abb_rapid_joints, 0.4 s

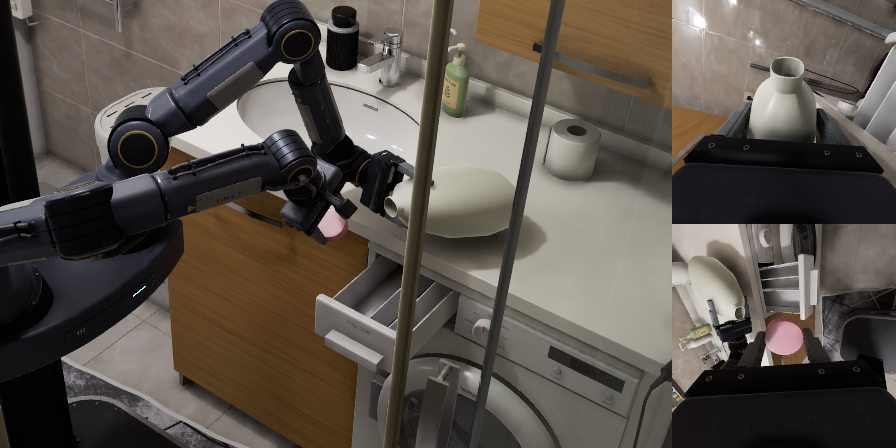R joints -16 63 53 66 -42 61 -116, 473 231 203, 0 54 -84, -2 -84 -54, 53. L joints 39 40 -25 105 117 83 -59, 495 495 104, 99 -13 -5, -7 -19 -98, 90. Torso joints 542. Camera 1236 -885 1219, -45 66 -60, 81 59 5
T_ROB_R: MoveAbsJ [-15.8,62.5,53.1,66.0,-42.1,61.5,-115.8], vmax, fine, tool0;
T_ROB_R: g_MoveTo 52.8;
T_ROB_L: MoveAbsJ [38.5,40.5,-25.4,105.2,116.6,82.7,-58.6], vmax, fine, tool0;
T_ROB_L: g_MoveTo 90.0;
Set_torso [542.2];

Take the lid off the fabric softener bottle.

T_ROB_R: MoveAbsJ [-18.6,71.1,53.9,59.3,-43.4,54.4,-119.5], vmax, fine, tool0;
T_ROB_R: g_MoveTo 42.9;
T_ROB_L: MoveAbsJ [39.5,44.3,-25.0,103.6,118.5,87.1,-69.2], vmax, fine, tool0;
T_ROB_L: g_MoveTo 80.9;
